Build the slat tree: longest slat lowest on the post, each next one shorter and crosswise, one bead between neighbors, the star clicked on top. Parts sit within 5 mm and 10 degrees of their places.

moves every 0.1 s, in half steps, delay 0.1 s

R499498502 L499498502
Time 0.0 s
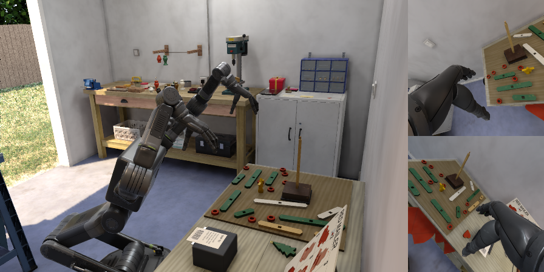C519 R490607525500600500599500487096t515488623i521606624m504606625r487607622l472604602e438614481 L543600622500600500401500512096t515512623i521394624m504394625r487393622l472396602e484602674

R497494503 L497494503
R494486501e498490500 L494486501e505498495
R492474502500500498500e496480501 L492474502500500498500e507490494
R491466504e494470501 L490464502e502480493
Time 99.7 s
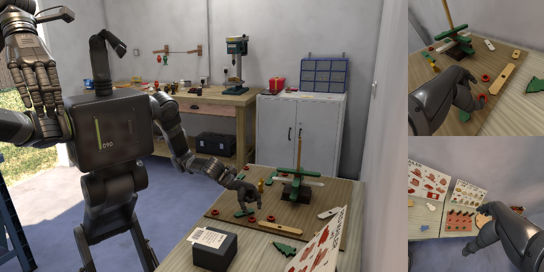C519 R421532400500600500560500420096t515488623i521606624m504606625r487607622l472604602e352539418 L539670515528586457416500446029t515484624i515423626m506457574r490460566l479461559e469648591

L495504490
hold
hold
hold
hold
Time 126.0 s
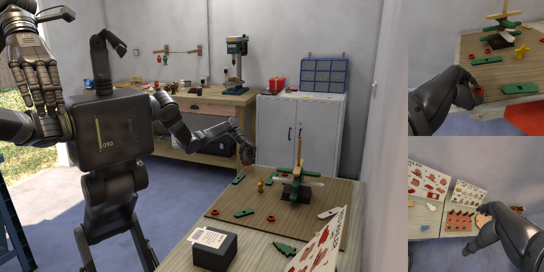C519 R422532401500600500560500420096t515488623i521606624m504606625r487607622l472604602e352539418 L549668628487587453404500527014t515474624i516434625m506456567r490460560l479460554e474632612

L531440426502478501500
L536436419503474499500t501486496m500500497r500499498l500499498
L539434418503474499500
L541430417503476499500
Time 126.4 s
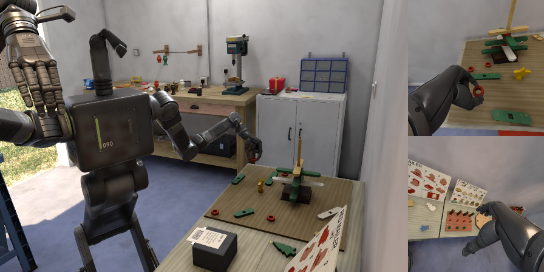C519 R422532401500600500560500420096t515488623i521606624m504606625r487607622l472604602e352539418 L556656613495588453401500510014t515474624i515434625m506456564r490459557l478459552e471639606

L545426418502478501500m500499499r500499499l500499499
L549424420500480500500
L549424424500484500500
L548422426500490500500
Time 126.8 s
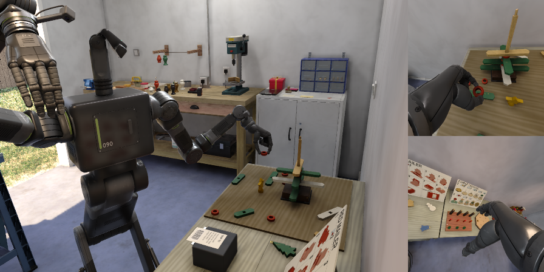C519 R422532401500600500560500420096t515488623i521606624m504606625r487607622l472604602e352539418 L566641596502589454400500495015t515474624i515434625m506455563r490458556l478458551e477640601

L549418431498496499500
L549418437
L552416440498506499500
L552414440496512499500
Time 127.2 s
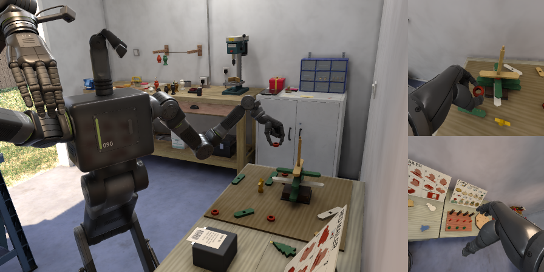C519 R422532401500600500560500420096t515488623i521606624m504606625r487607622l472604602e352539418 L578623581503588453400500493015t515474624i515434625m506455563r490458556l478458551e494632600

L552416440496518500500
L549424443497522501500
L545432446498526499500
L540446449496530499500
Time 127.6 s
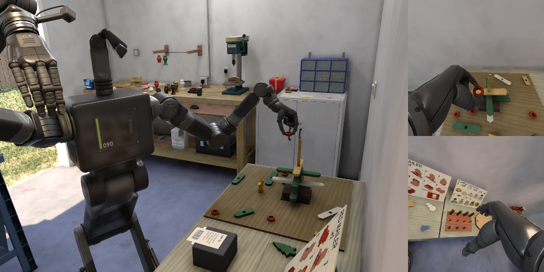C519 R422532401500600500560500420096t515488623i521606624m504606625r487607622l472604602e352539418 L587609571496588452400499506015t515474624i515434625m506455563r490458556l478458551e506622601

L534466453496532499500
L527486457496532499500
L519502465498528499500
L512514473498526499500
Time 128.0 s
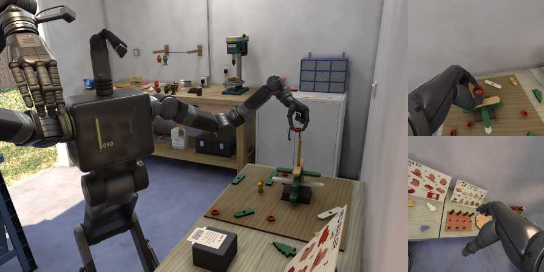C519 R422532400500600500560500420096t515488623i521606624m504606625r487607622l472604602e352539418 L594603562485587452404500529015t515474624i515434625m506455563r490458556l478458551e516610600

L504516482501520498500
L501508492
Lt502486497r499499500
hold
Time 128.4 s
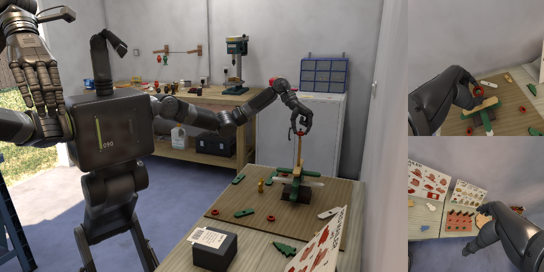C519 R422532400500600500560500420096t515488623i521606624m504606625r487607622l472604602e352539418 L595606559480587454408500539015t515474624i515434625m506455563r490458556l478458551e518607599

hold
hold
L499498497
L497498497
L497498497
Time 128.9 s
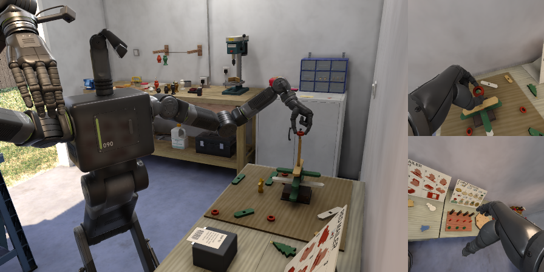C519 R422532400500600500560500420096t515488623i521606624m504606625r487607622l472604602e352539418 L595606559481587454408500539015t516474624i515434625m506455563r490457556l478458551e518607599

hold
hold
L499500497
L498504499
L500508500
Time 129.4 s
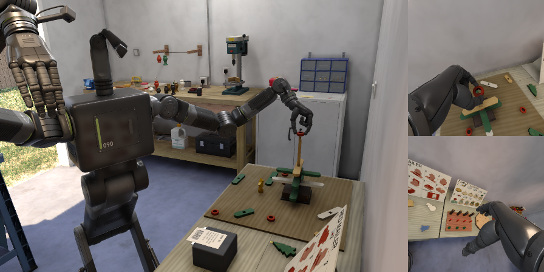C519 R422532400500600500560500420096t515488623i521606624m504606625r487607622l472604602e352539418 L595606559481587454408500539015t516474624i515434625m506455563r490457556l478458551e518607599

L500508500
L498508499
L496508499
L496508499
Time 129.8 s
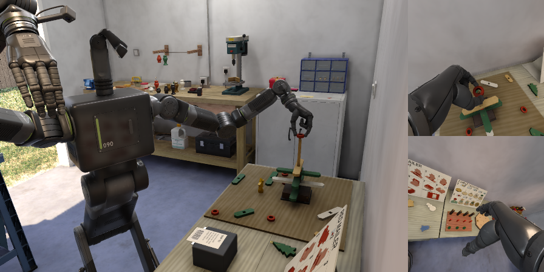C519 R422532400500600500560500420096t515488623i521606624m504606625r487607622l472604602e352539418 L595609559481587454408500539015t516474624i515434625m506455563r490457556l478458551e518609598

L498508499
L498508499
L499508497
L499506497
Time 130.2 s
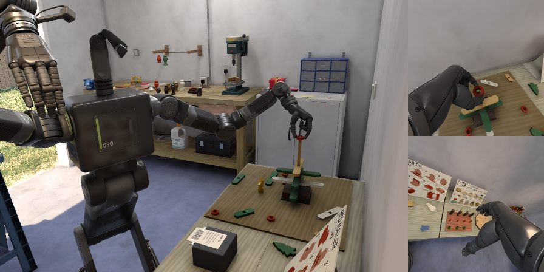C519 R422532400500600500560500420096t515488623i521606624m504606625r487607622l472604602e352539418 L595611559481587454408500539015t516474624i515434625m506455563r490457556l478458551e517610598

L498506499
L498504499
L498502499
hold
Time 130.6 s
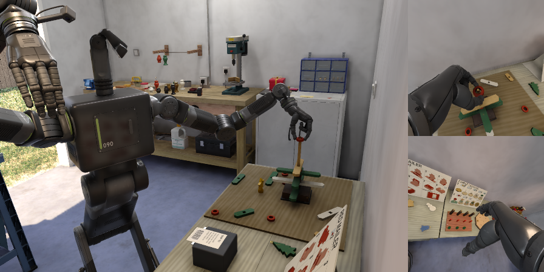C519 R422532400500600500560500420096t515488623i521606624m504606625r487607622l472604602e352539418 L595612559481587454408500539015t516474624i515434625m506455563r490457556l478458551e516611598

hold
hold
L499514497
L499532497
L498554499
